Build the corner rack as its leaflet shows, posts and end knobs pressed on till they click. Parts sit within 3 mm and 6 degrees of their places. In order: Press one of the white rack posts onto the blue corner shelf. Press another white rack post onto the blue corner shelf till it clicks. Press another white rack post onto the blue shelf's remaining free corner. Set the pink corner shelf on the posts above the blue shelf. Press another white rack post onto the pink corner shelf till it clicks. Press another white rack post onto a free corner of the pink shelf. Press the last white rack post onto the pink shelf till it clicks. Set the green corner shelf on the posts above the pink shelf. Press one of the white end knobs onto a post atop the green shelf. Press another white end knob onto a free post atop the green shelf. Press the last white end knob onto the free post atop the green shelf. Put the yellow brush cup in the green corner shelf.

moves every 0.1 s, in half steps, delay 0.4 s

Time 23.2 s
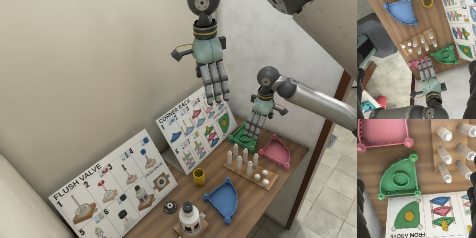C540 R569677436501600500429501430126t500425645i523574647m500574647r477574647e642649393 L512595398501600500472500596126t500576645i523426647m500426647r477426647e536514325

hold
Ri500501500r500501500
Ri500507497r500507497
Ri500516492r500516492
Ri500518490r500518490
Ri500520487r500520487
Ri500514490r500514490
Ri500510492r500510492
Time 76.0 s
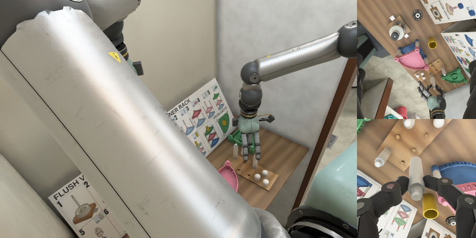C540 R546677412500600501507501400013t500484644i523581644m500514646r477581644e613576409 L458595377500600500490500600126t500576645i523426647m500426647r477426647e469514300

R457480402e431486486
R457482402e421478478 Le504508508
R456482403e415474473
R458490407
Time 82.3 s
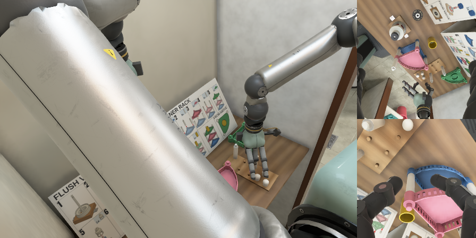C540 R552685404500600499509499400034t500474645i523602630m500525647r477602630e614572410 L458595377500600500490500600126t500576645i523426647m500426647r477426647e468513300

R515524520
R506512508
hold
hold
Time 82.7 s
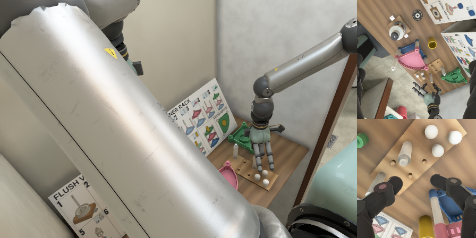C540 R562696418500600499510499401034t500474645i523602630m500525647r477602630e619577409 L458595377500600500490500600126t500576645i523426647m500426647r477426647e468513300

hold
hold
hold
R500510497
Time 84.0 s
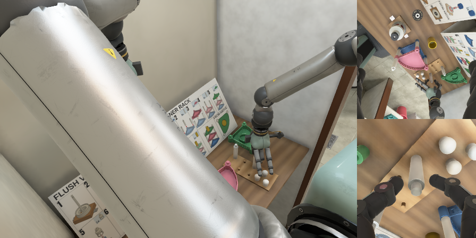C540 R563708420500600500510500401026t500477644i523601630m500520645r477601630e617585408 L458595377500600500490500600126t500576645i523426647m500426647r477426647e468513300

Rt500502501m500499502
Rm500497501
R500498497t500504500m500496500
Rt500504500m500496500
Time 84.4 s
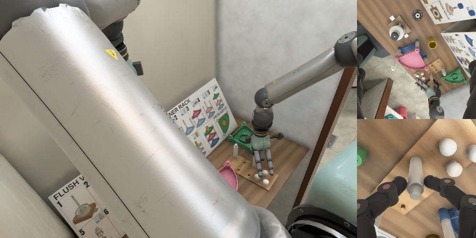C540 R563709420500600500510500401024t500478644i523602629m500519646r477602629e617585408 L458595377500600500490500600126t500576645i523426647m500426647r477426647e468513300

Rt500501500m500499500
Rt500511496i500499501m500482493r500499501
Rt500519491i500495504m500470484r500495504
R500496497t500520491i500492507m500470484r500492507
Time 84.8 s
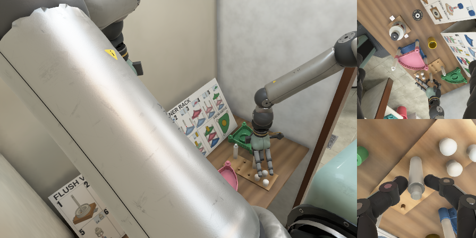C540 R563709420500600500510500401018t500481645i523602630m500516647r477602630e617585408 L458595377500600500490500600126t500576645i523426647m500426647r477426647e468513300

R500482497
R500464497i500494505m500472485r500494505
R498436496i500493505r500493505
R492410494
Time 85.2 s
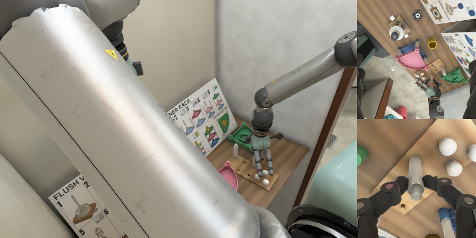C540 R563708420500600500510500401013t500483644i523598633m500514646r477598633e617585408 L458595377500600500490500600126t500576645i523426647m500426647r477426647e468513300

R479402485t500520491m500470484
R461404475t500522490m500467482
R446416465m500467481e463458503
R431424458e446460502
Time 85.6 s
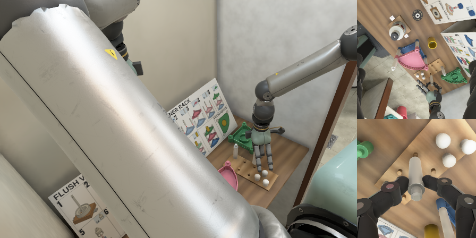C540 R562696419500600500510500401013t500483644i523589640m500514646r477589640e621578409 L458595377500600500490500600126t500576645i523426647m500426647r477426647e468513300

R423438451
R420450449500502497500t500521490m500468482
R414454446
R414460446500502500500
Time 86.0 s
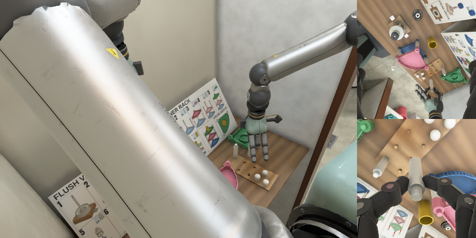C540 R551677413499600500510500401013t500483644i523586642m500514646r477586642e615568410 L458595377500600500490500600126t500576645i523426647m500426647r477426647e468513300

R414466446
R411470444e405476473
R411478444e402468465
R410486445e407484461
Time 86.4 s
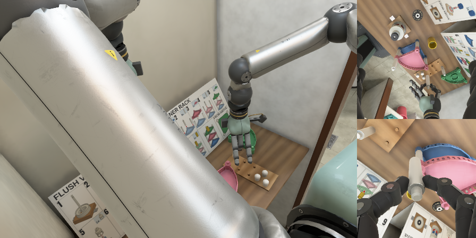C540 R532667402500600500509500400013t500483644i523586642m500514646r477586642e599565408 L458595377500600500490500600126t500576645i523426647m500426647r477426647e468513300

R425508453e419514463
R440526463e433524467
R468534479
R489530491
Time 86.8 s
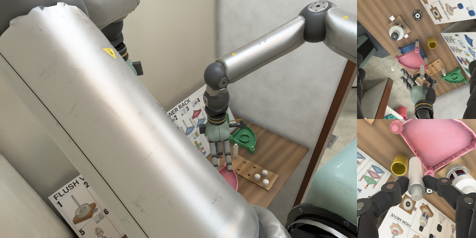C540 R513662390500600500509500400013t500483644i523586642m500514646r477586642e579560401 L458595376500600500490500600126t500576645i523426647m500426647r477426647e468513300

R500516497500502503500
hold
hold
hold
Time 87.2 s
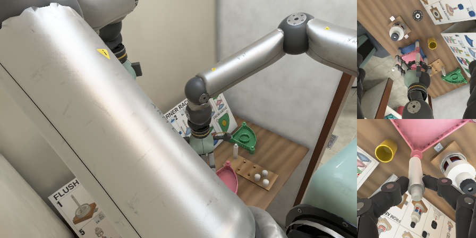C540 R503669384501600500509500400013t500483644i523586642m500514646r477586642e569565396 L457595376501600500490500600126t500576645i523426647m500426647r477426647e467513300

R503508500497500500500
R504516501494500500500
R506518500494500500500
R504516498
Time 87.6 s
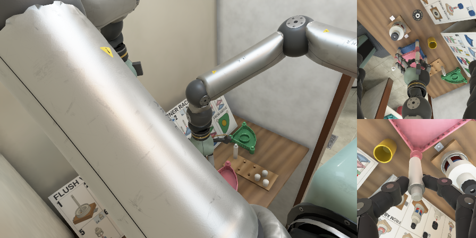C540 R503669384500600500508500400013t500483644i523586642m500514646r477586642e569566396 L458595376500600500490500600126t500576645i523426647m500426647r477426647e467513300

R501516498
R501516498
R503518497
R503518497
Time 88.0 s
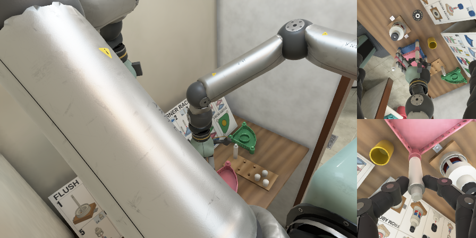C540 R504673385500600497508497400013t500483644i523586642m500514646r477586642e570568396 L458595377501600500490500600126t500576645i523426647m500426647r477426647e467513300

R504522498
R506526500t500521490m500466480
R506528500t500522490m500464479
Rt500524488m500461476
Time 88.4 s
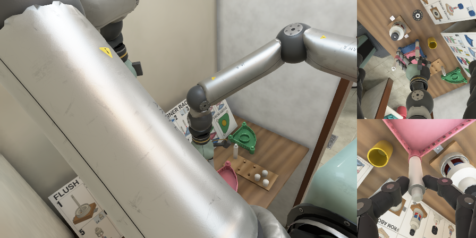C540 R503676384499600497508497400013t500484643i523586642m500514646r477586642e569570396 L458594376500600500490500600126t500576645i523426647m500426647r477426647e467513300

R504516498t500527486m500457472
R504504498t500528485m500455470
R504494498
R504484498t500529484
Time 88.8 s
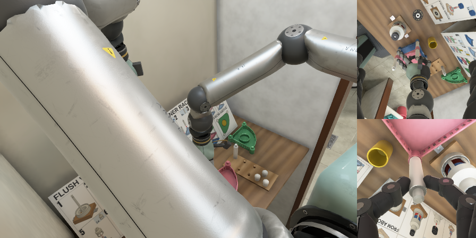C540 R503677384499600497508497400012t500485643i523586642m500515645r477586642e569571396 L458594376500600500490500600126t500576645i523426647m500426647r477426647e467513301

R504484498t500529484
Rt500528484m500456470
Rt500527485m500457471
Rt500527486m500458472
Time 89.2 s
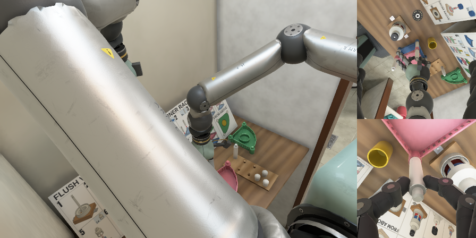C540 R504675385500600497508497400012t500485643i523587642m500514645r477587642e570570396 L457595377501600500490500600126t500576645i523426647m500426647r477426647e468513301

hold
R501500498t500526486m500459473
R501504498t500526487m500459474
R501510498t500520491i500502499m500468482r500502499
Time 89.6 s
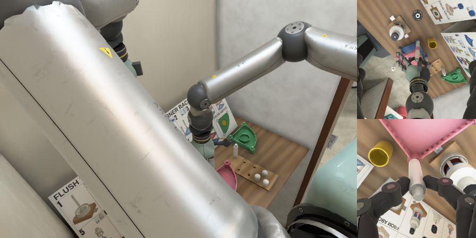C540 R504674384499600497508497400012t500485643i523587642m500514646r477587642e570569396 L458594376500600500490500600126t500576645i523426647m500426647r477426647e467513300

Rt500507498i500501500m500488496r500501500
Rt500500499m500500501
R504498498t500500499m500501500
R504500498t500500499
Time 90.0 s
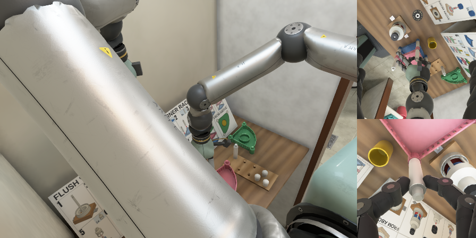C540 R503676385499600497508497400013t500484643i523587641m500514646r477587641e570570396 L458595377501600500490500600126t500576645i523426647m500426647r477426647e467513300

Rt500500499m500500499
Rt500498500m500503500
Rt500496500i500502499m500504500r500502499
Rm500504500
Ri500506496m500503500r500506496
R501496498t500498501i500507495m500503500r500507495
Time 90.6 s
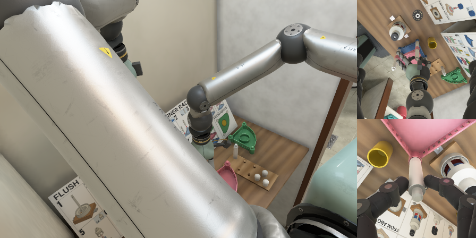C540 R504676385500600497508497400018t500481643i523586642m500517646r477586642e570570396 L458595376501600500490500600126t500576645i523426647m500426647r477426647e467513300

R501482498t500496501i500506495m500504500r500506495
R504466501t500496501i500505496r500505496
R514452512i500510491r500510491
R525448526i500510492r500510492
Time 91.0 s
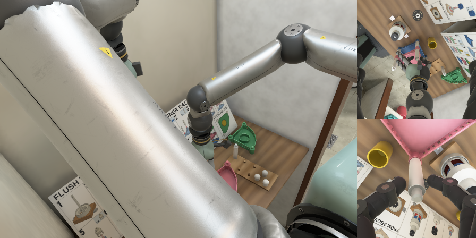C540 R504676384500600497508497400026t500478643i523591639m500521646r477591639e569570396 L458595376500600500490500600126t500576645i523426647m500426647r477426647e467513300

R543468549t500498501
R557494569i500506495r500506495e549486523
R565514581503500500500i500507494r500507494
R567524582i500504496r500504496
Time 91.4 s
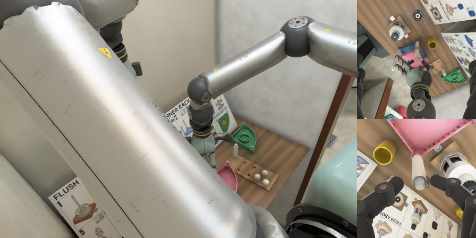C540 R506667388500600497508497400032t500475644i523595636m500524646r477595636e574565398 L458595376501600500490500600126t500576645i523426647m500426647r477426647e467513300

R567534579i500503497r500503497
R565540578
R562542576503500500500
R563548574
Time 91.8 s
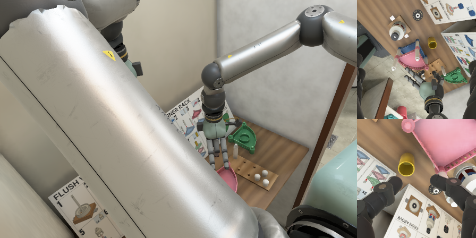C540 R519669404500600498508498400034t500473645i523601630m500524646r477601630e586563404 L458595377501600500490500600126t500576645i523426647m500426647r477426647e468513300

R560554571
R554558566503500500500e513532500
R546566557e498540499
R536570544e491546495
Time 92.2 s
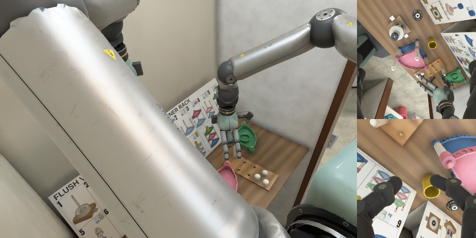C540 R533679422500600499508499400034t500473645i523602629m500524646r477602629e596569407 L458595377500600500490500600126t500576645i523426647m500426647r477426647e468513300

R522558524
R508538506
R500516500
hold
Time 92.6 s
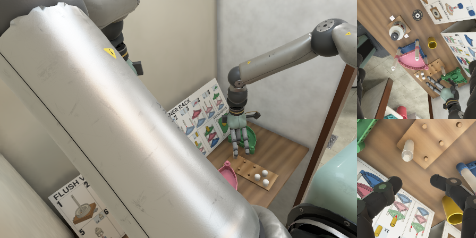C540 R543693435500600499508499400034t500473645i523602629m500524646r477602629e597577407 L458595377500600500490500600126t500576645i523426647m500426647r477426647e468513300

hold
hold
R501510498
R501522498
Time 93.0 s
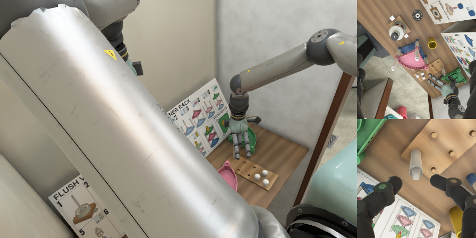C540 R544699436500600500508500400034t500473645i523602629m500524646r477602629e596581407 L458595377500600500490500600126t500576645i523426647m500426647r477426647e468513300

R503532497
R500536497t500502500m500499501
R500528497t500503499m500497499
R503518497t500510497i500496503m500487496r500496503
R501508498t500502500i500501500m500498500r500501500
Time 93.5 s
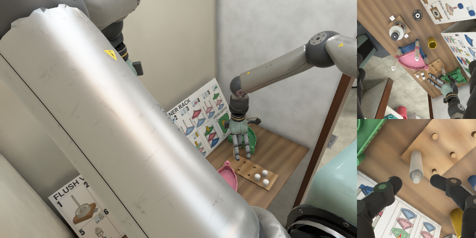C540 R544702437500600500508500400034t500473645i523602629m500524646r477602629e595584406 L458595377500600500490500600126t500576645i523426647m500426647r477426647e468513300

Rt500507498i500498502m500491498r500498502
R501498496t500497501i500502498m500506502r500502498
Rt500500501i500501499m500502502r500501499
Rt500502501m500500502
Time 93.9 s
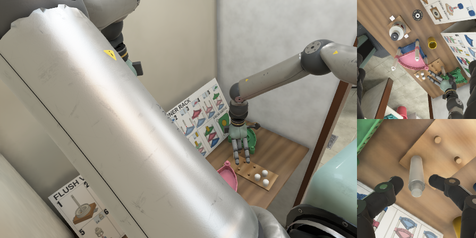C540 R544708437500600500508500400022t500478644i523600631m500518644r477601631e593588405 L458595377500600500490500600126t500576645i523426647m500426647r477426647e468513300

hold
Rt500504500m500495500
Rt500504500m500496500
Rt500505498i500500501m500490496r500500501
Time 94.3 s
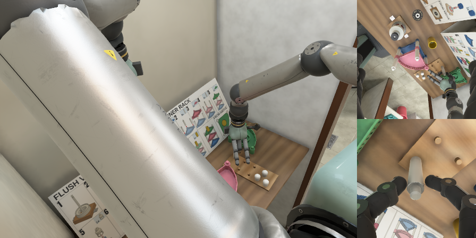C540 R544709436500600500508500400024t500478644i523602630m500520646r477602630e593588405 L458595377500600500490500600126t500576645i523426647m500426647r477426647e468513300

Rt500517493i500496504m500473487r500496504
Rt500527486i500494505m500460475r500494505
R501496498t500525487i500492506m500463477r500492506
R501482498i500493505m500464479r500493505
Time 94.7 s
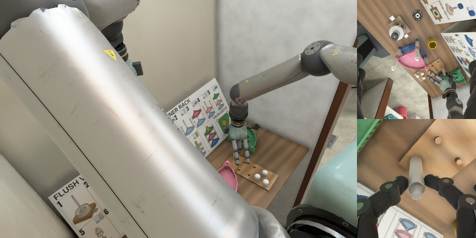C540 R544709436500600500508500400017t500482645i523603629m500516647r477603629e593588405 L458595377500600500490500600126t500576645i523426647m500426647r477426647e468513300

R501464496t500523489i500493505m500466480r500493505
R497440487i500493504r500493504
R492420475i500493504r500493504
R482414459t500522490i500493504m500466481r500493504
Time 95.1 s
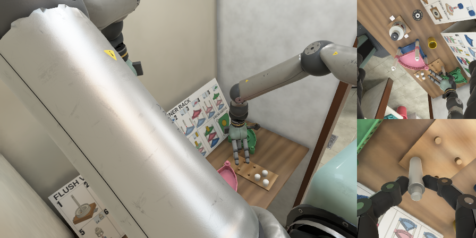C540 R544707436500600500508500400013t500483644i523595635m500514646r477595635e594587405 L458595377500600500490500600126t500576645i523426647m500426647r477426647e468513300

R477418444i500493504m500467481r500493504
R473422433
R470426427i500493503r500493503
R469432425
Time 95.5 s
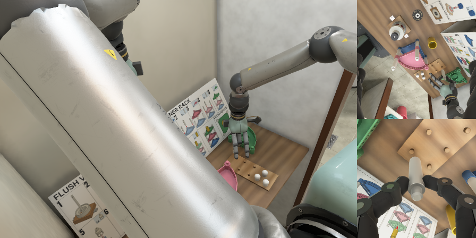C540 R542692432500600500508500400013t500483644i523587640m500514646r477587640e599576408 L458595377500600500490500600126t500576645i523426647m500426647r477426647e468513300

R468436423
R471450429
R473462436
R482486456
